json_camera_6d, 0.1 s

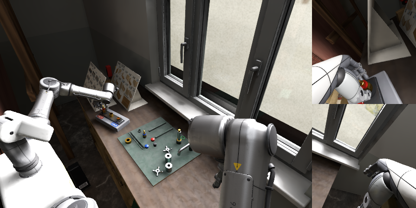R 218 197 513, 5 82 58, 96 -20 20, 104, tips 9 -10 133, 25 112 135, 7 113 135, -11 113 131. L -398 38 1423, 5 82 57, 88 23 -41, 26, tips 15 -29 134, 26 -72 135, 7 -71 136, -11 -44 71. Base. Camera 1690, -5 -82 -57
{"right": {"position": [0.218, 0.197, 0.513], "rotation": [-0.274, -0.544, 0.793, 0.960, -0.197, 0.197], "gripper": 0.104, "thumb": [0.009, -0.010, 0.133], "index": [0.025, 0.112, 0.135], "middle": [0.007, 0.113, 0.135], "ring": [-0.011, 0.113, 0.131]}, "left": {"position": [-0.398, 0.038, 1.423], "rotation": [0.467, -0.527, 0.711, 0.883, 0.230, -0.409], "gripper": 0.026, "thumb": [0.015, -0.029, 0.134], "index": [0.026, -0.072, 0.135], "middle": [0.007, -0.071, 0.136], "ring": [-0.011, -0.044, 0.071]}, "base": [0.000, 0.000, 0.000]}

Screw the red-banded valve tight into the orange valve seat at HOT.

{"right": {"position": [0.218, 0.197, 0.513], "rotation": [-0.274, -0.545, 0.792, 0.960, -0.197, 0.197], "gripper": 0.104, "thumb": [0.009, -0.010, 0.133], "index": [0.025, 0.112, 0.135], "middle": [0.007, 0.113, 0.135], "ring": [-0.011, 0.113, 0.131]}, "left": {"position": [-0.397, 0.038, 1.423], "rotation": [0.494, -0.518, 0.698, 0.868, 0.246, -0.431], "gripper": 0.018, "thumb": [0.016, -0.032, 0.134], "index": [0.026, -0.068, 0.135], "middle": [0.007, -0.067, 0.135], "ring": [-0.011, -0.044, 0.071]}, "base": [0.000, 0.000, 0.000]}
